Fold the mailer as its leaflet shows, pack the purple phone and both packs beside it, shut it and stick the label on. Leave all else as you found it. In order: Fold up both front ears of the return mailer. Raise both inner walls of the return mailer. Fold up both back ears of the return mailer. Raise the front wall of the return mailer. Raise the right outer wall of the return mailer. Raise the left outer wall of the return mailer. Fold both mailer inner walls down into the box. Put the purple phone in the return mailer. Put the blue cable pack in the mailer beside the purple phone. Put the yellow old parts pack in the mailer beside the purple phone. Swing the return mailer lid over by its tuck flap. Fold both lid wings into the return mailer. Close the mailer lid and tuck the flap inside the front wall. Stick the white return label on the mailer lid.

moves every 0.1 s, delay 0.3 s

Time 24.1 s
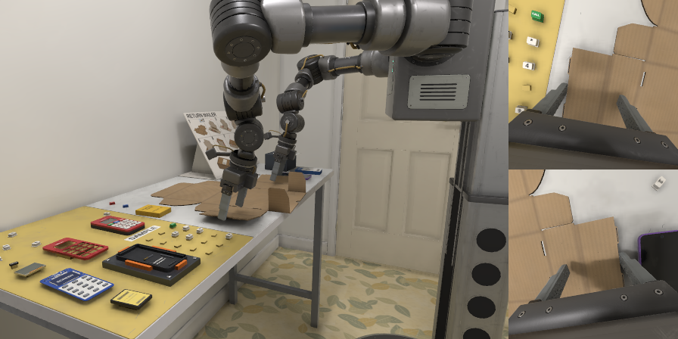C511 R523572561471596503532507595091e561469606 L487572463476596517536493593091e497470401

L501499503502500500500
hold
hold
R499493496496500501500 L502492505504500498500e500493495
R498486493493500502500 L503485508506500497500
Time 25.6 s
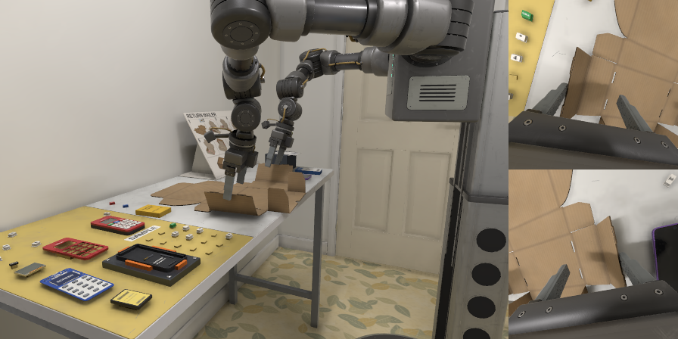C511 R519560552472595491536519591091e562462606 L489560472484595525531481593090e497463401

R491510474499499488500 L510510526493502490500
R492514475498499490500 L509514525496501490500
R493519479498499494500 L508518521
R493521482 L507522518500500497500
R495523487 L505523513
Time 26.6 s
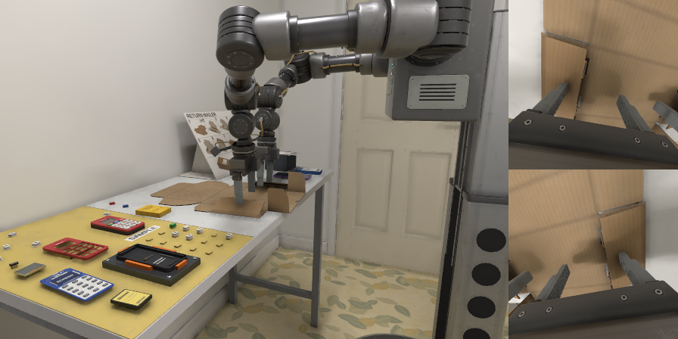C511 R512572532497600491534510593090e545470581 L497572491504599510534489593090e496470432

R507483522 L492482479500500501500
R510479529501500499476 L489478471499500501476
R511479540 L482479462
R509483547e521482533 L476484458
R493492544e515488523 L467492471
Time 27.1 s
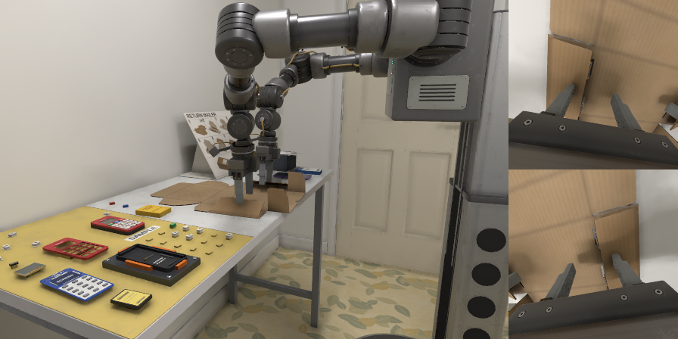C511 R513570536497600491534510593060e546468584 L496570488503599510534490593060e496468429

R474500535500500500504 L458500490499500500505
R455509523 L451508511
R447515514501500499516 L450515523499500500512
R454518502 L463518528
R468517494502500500500 L479518525499500501500
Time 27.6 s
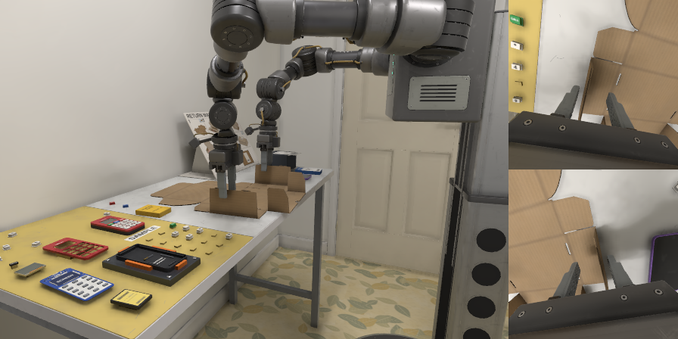C511 R512564556497600492534509594051e553462596 L482564473503600509534491594055e495462417

R485511492 L493512516
R495504495
hold
hold
hold
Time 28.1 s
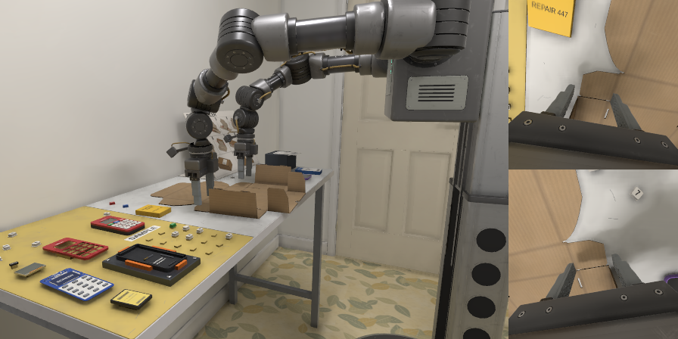C511 R494571557498600493534507594067e545469581 L467571484503600507534492594067e497470436

hold
R499506501 L500506500
R499512501 L500512501
R500517501 L500517501
R499515500 L499515501
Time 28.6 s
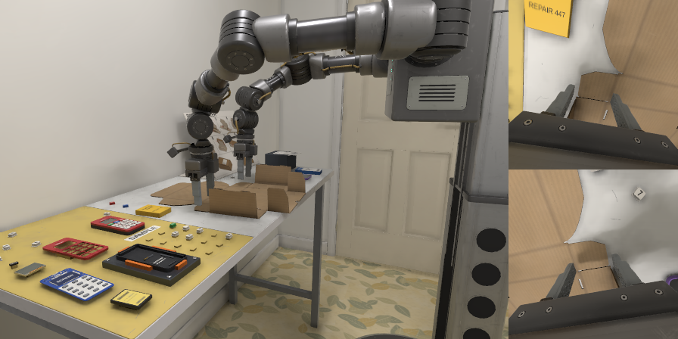C511 R493572557498600493534507594067e545470581 L467572484503600507534493594067e497470436

R499510498 L501510503
R498504494 L502503505
R498502492 L503502507
R497501491 L502501508500500500500
R498499494 L502499506
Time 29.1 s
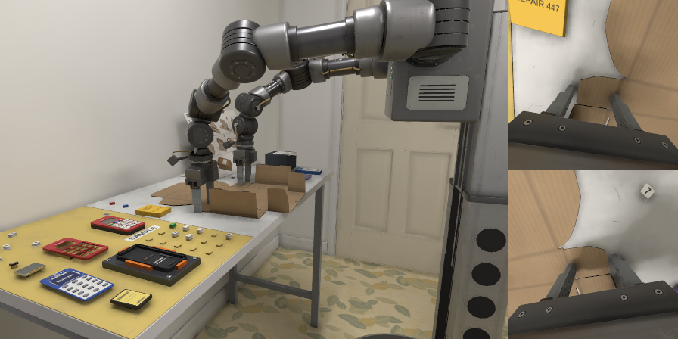C511 R493577558498600494534507594067e544474579 L466577485503600507534493594067e497475438

R498495496 L501495504
R498492496 L501492504
R499488495 L502489505
R499487494 L503487505
R498485492 L503484507
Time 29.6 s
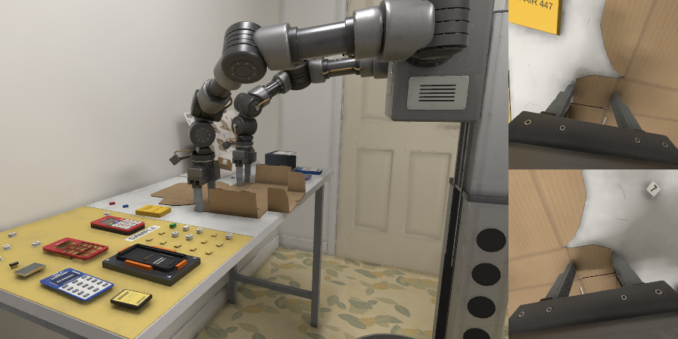C511 R492577556498600495535506594067e544474577 L467577486502600505534494594067e498475440

R497483490 L503483509
R496482488 L504482512
R495482485 L506482515e501484507
R494483482 L507483518e501487509
R493485479 L508485521e503490511
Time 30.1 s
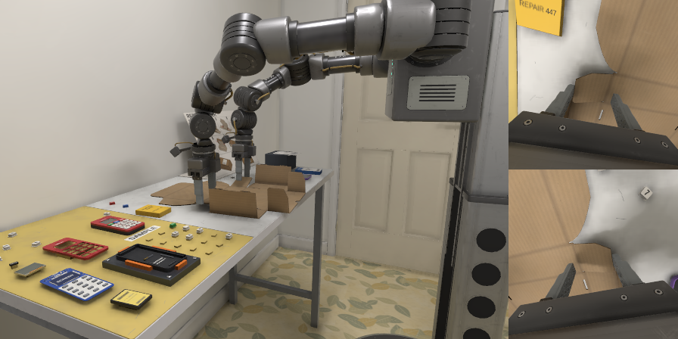C511 R492571555498600495535506594068e543470578 L467571487502600505534494594067e498470439

R492488478498499501489 L508488522502501499489
R492491477495500501500 L509491523504501498500
R492495477492500502471 L508496522507500497471
R492501478489500504500 L508502521511500496500
R493508480486499504469 L507508519514500494476
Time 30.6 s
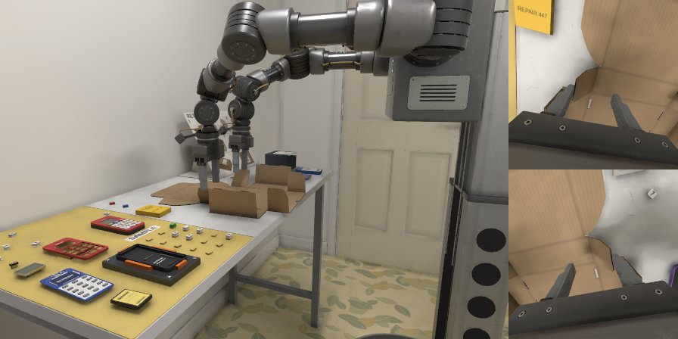C511 R490562548498600495534506594067e542465573 L470562495502600505534494594067e499464444

R494514482484500505500e508518521 L506514517516500494500
R494518484484500505500e508520518 L505518516516500494500
R495523485486500505500e509526514 L505523514514500495500
R494523485487500505500e508528510 L505523515513500495500
R496523489489500504500 L505523511511500496500
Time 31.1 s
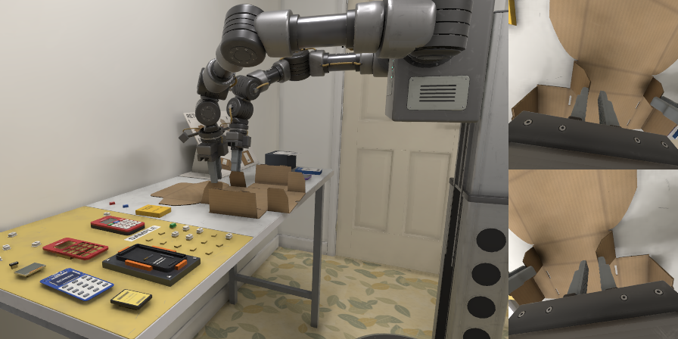C511 R486562538492597478533524591020e543468577 L474562505508597523534476591019e498467440

R498520495491500503500 L502520506509500497500
R499512498495500502500 L501513502
R500504500499500501507 L500503499501500500507
R502489505504500499500 L498490495496500502500
R505478513509500497525 L496479488491500503521
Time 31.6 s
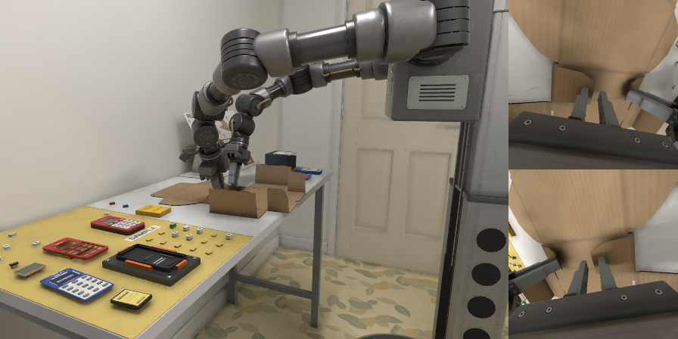C511 R484573532485590459531544585020e546480581 L476572510515590541531456584020e498480435

R509470526515501495500 L491471477486500505500
R514470533519501493510 L490471469482500506509
R516469528517502493500 L492474469483500506500
R516471513510506494506 L497476476486499505503
R518479493501523494500 L506477483490494503500
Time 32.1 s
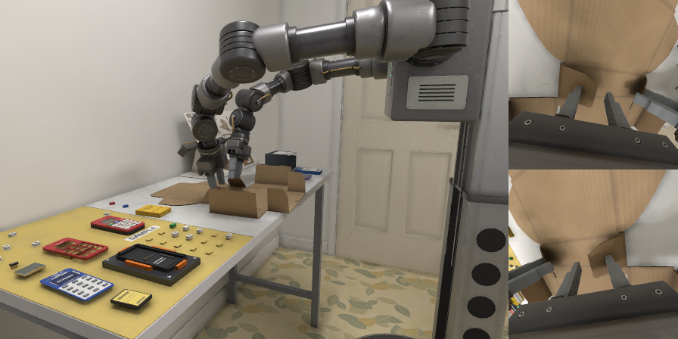C511 R485568535487592464532538587045e546473582 L475569507513592536532462587043e497474435

R520488476494540492507 L518478487493487500509
R521496467490552490500e505515513 L534486485494471498500e497488479
R520501463489556489509e506520509 L547493481494456498509
R515508459488555488500 L555499477495447498500
R510516455486552488512 L555500476496445498510
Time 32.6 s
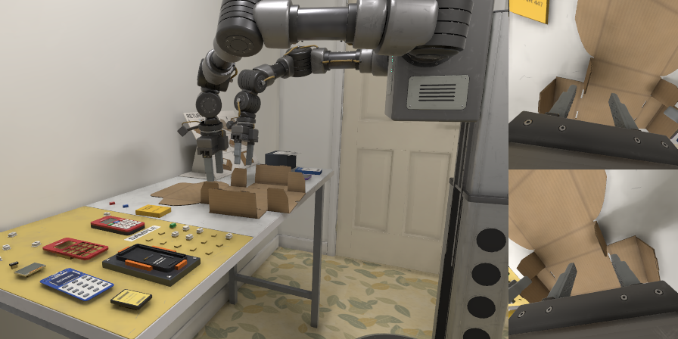C511 R494555540492598481559520578064e547464585 L475555495504599514527486595062e497461434

R503525452485545489500 L555501476497445498500
R498531451486538490505 L554501478497446499506
R495534456487529492500 L551502480497450500500e500497505
R495536465489523493500 L546504482498455500500e502481516
R497532479493514496500 L532515487498467500500e501488517
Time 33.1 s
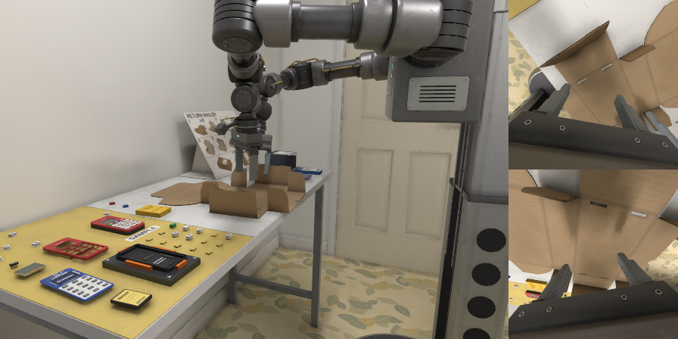C511 R500559522489595470599514507085e548479585 L497553485499600508455492589081e495463423

R499526491 L519528493499481499500e501511514
R499516499 L508538497499492499500e499528508
R498507500 L502537499
L500527499
L499513500
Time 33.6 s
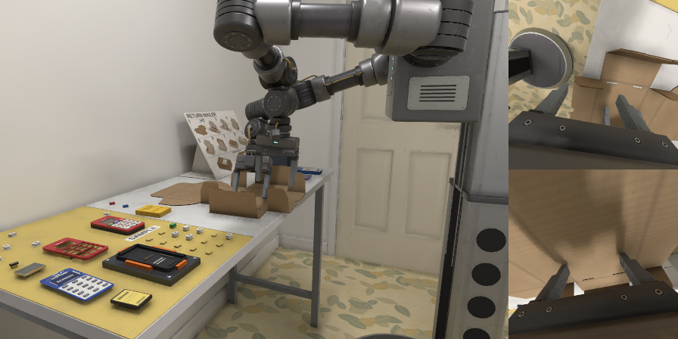C511 R499576505485590459594500466090e548496577 L518559477495600502407494536087e496462428

hold
hold
hold
hold
L498501500
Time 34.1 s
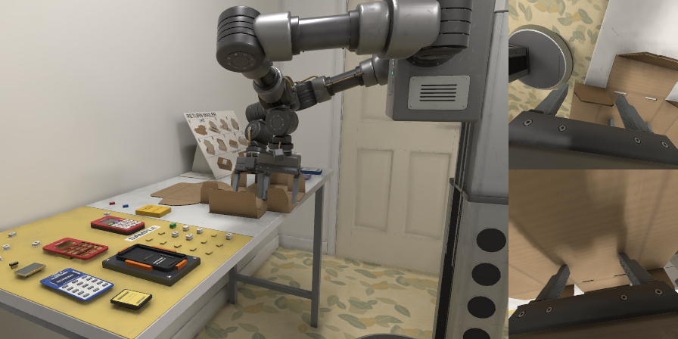C511 R498576505485590458594500466090e548496577 L519569476495600502406495534087e496471429

L497501500
hold
hold
L498501500
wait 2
R499507500 L496501500
R498508500500500500500 L492500500
R498509500 L490498501
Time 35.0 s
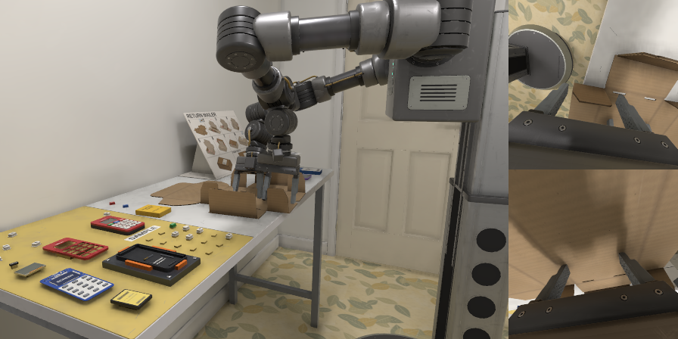C511 R498576505485590458594500466090e548496577 L518569476495600502406495534087e496471429

L489494503
L489492504
L488489504
R499509499501500500500 L486489504
L484489505
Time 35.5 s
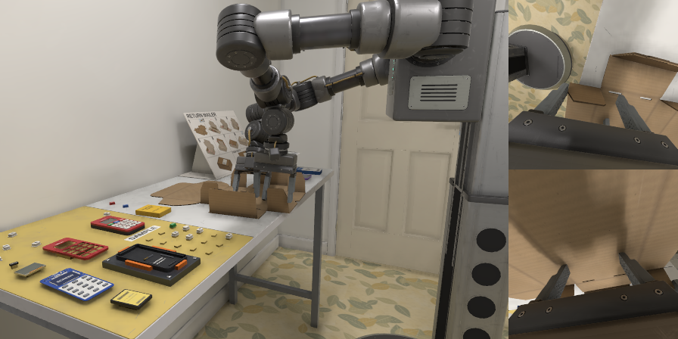C511 R498576505485590458594500466090e548496577 L516568477495600502406495534087e496470428

L481490506
L479491507
R500509499 L476493508
L474497509
L472501509
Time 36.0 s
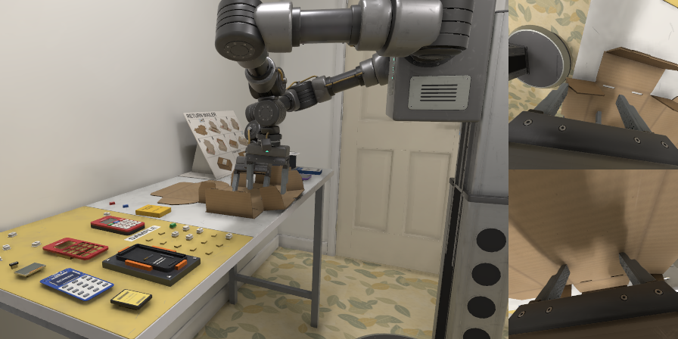C511 R498576505484590459594500465090e548496577 L511563479496600501406496535088e495465427

L472505509e500500503
L474509508e500501504
L477513507
L481517505
L485521504
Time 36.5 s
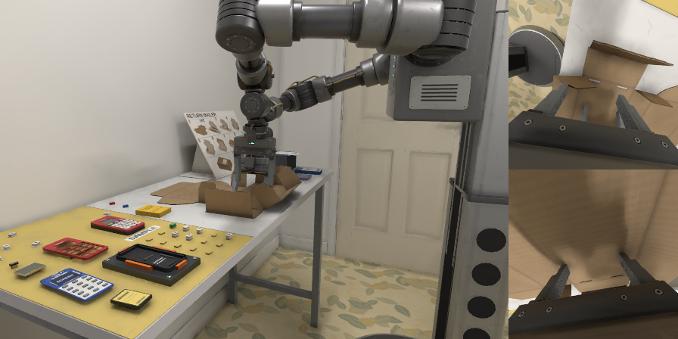C511 R498576505484590459594500465090e548496577 L503558482498600501406498534088e496462428

R500499499 L490521502
R500485499 L494521500502501503503
R499465499 L498520498502501504503
R498447500500500500503 L500520497502500504503
R505448500501500499500e495465510
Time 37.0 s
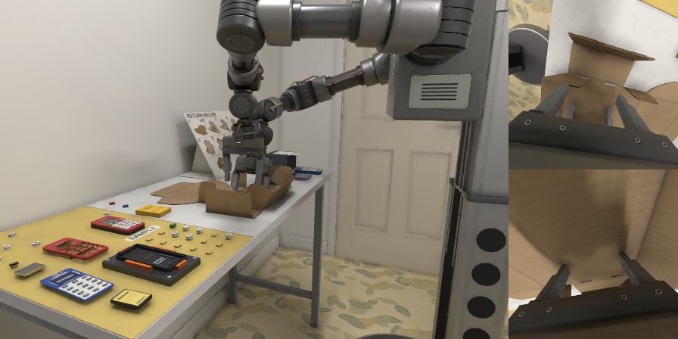C511 R498576505484590458594500465090e548496577 L494558485498600500406498534086e496462431

R515462499503500498508
R529482498505499496500
R540494497506499495500 L500520498
R536510498506500496500
R522525500504500497500
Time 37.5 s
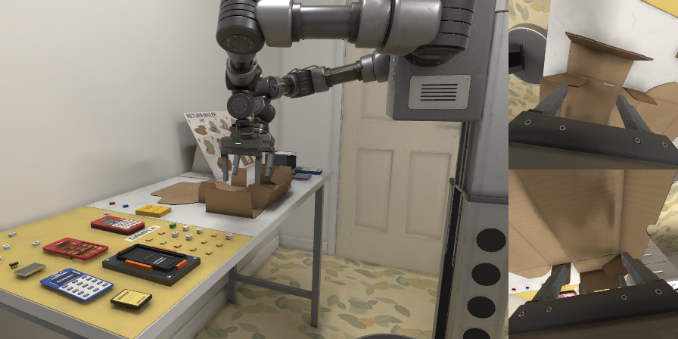C511 R501556505485590460594500465098e546483581 L494559485499600501406499534088e496462431

R500540503
R483549507500500498503
R479546507500500499500
R480550508503502502496
R492504501500500499500 L491505501500500499500
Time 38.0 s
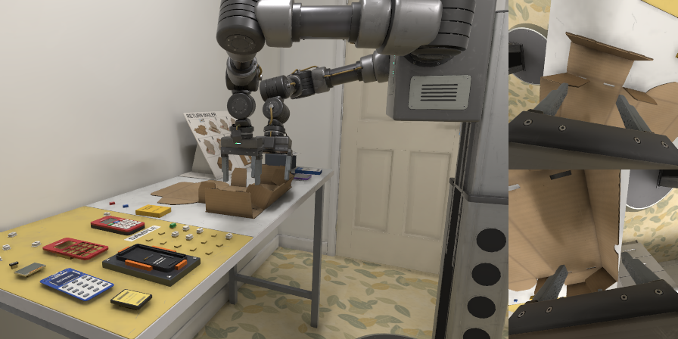C511 R514562504490594467594498465098e547487581 L494559485499600501406499534088e496462431

hold
R490494497501500504505
hold
hold
hold
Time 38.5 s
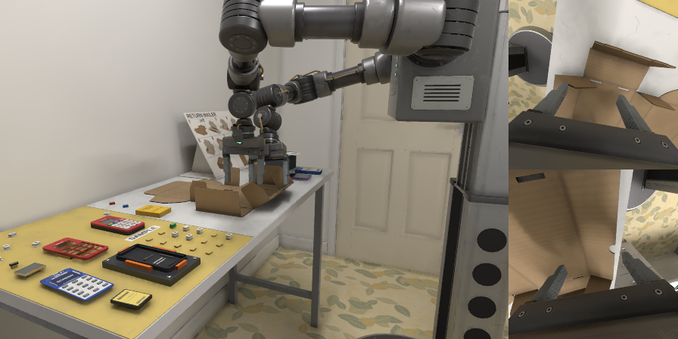C511 R513566504501592460594485469100e548490580 L493559485502600499406502535090e496462432

hold
hold
hold
hold
hold
